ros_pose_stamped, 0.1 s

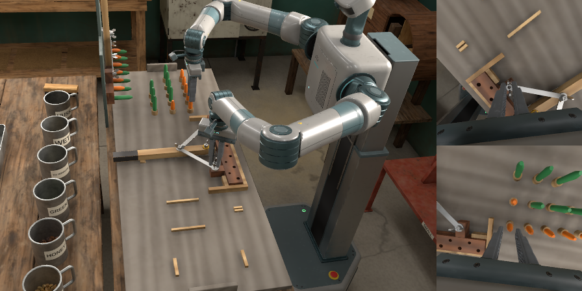R 541 -272 100, 0 0 -100, 0 -100 0, 31. L 523 130 92, 0 0 -100, 88 -47 0, 15. Base. Camera 861 1321 1204, -21 -74 -64, -97 21 8
right_pose: {position: {x: 0.5407, y: -0.2717, z: 0.1004}, orientation: {x: 1.000, y: -0.002, z: 0.001, w: 0.001}}
right_gripper: {position: 0.0312}
left_pose: {position: {x: 0.5234, y: 0.1296, z: 0.0917}, orientation: {x: 0.857, y: 0.516, z: 0.000, w: 0.001}}
left_gripper: {position: 0.0148}
base: {forward: 0.0000, left: 0.0000, turn_left: 0.000}

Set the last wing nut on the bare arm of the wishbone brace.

right_pose: {position: {x: 0.5409, y: -0.2721, z: 0.1002}, orientation: {x: 1.000, y: -0.002, z: 0.001, w: 0.000}}
left_pose: {position: {x: 0.5180, y: 0.1172, z: 0.0768}, orientation: {x: 0.857, y: 0.516, z: 0.001, w: 0.003}}
left_gripper: {position: 0.0000}
base: {forward: 0.0001, left: 0.0001, turn_left: 0.000}
